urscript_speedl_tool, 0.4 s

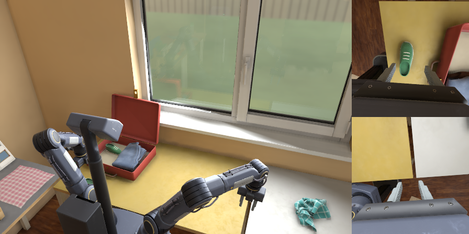R 293 1041 910, -9 100 4, 92 10 -39, 44. L -564 1143 1282, 0 100 1, 44 -1 90, 78. Base. Camera 1245, -2 52 85, 100 3 0

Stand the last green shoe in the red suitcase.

speedl(in_tool([0.000, 0.000, 0.000, 0.00, 0.00, 0.00]), a=5) # right
rq_move(153) # right
speedl(in_tool([-0.004, -0.039, 0.068, 0.00, 0.00, 0.00]), a=5) # left
rq_move(74) # left
set_base([0.000, 0.000, 0.000])
